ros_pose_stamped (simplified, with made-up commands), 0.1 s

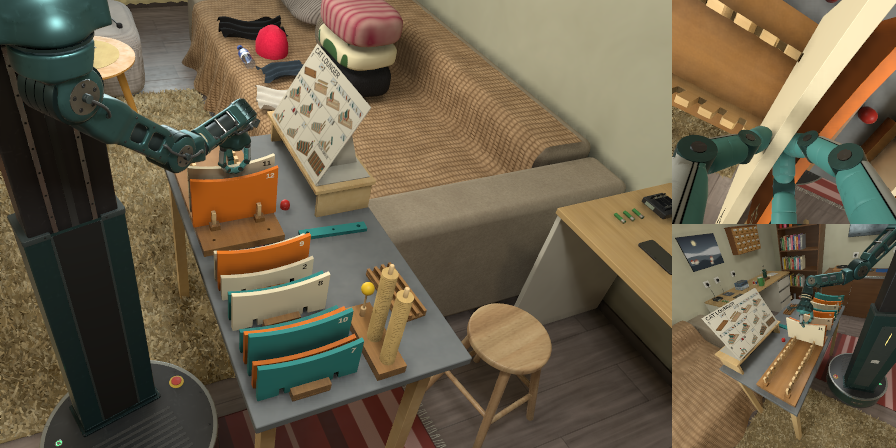R -199 482 964, -2 1 -100, 97 -26 -2, 5, tips 0 -19 152, 5 3 152, -6 3 148. Base. Camera 1008 -231 2014, -54 52 -66, 61 78 11
pose: {position: {x: -0.1995, y: 0.4818, z: 0.9639}, orientation: {x: -0.792, y: -0.610, z: 0.004, w: 0.008}}
gripper: {position: 0.0050}
thumb: {thumb_x: 0.0000, thumb_y: -0.0195, thumb_z: 0.1521}
index: {index_x: 0.0052, index_y: 0.0030, index_z: 0.1515}
middle: {middle_x: -0.0060, middle_y: 0.0035, middle_z: 0.1484}
base: {forward: 0.0000, left: 0.0000, turn_left: 0.000}

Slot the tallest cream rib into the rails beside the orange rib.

pose: {position: {x: -0.1996, y: 0.4815, z: 0.9499}, orientation: {x: -0.792, y: -0.610, z: 0.005, w: 0.010}}
gripper: {position: 0.0069}
thumb: {thumb_x: 0.0000, thumb_y: 0.0035, thumb_z: 0.1391}
index: {index_x: -0.0148, index_y: -0.0120, index_z: 0.1355}
middle: {middle_x: 0.0110, middle_y: -0.0068, middle_z: 0.1351}
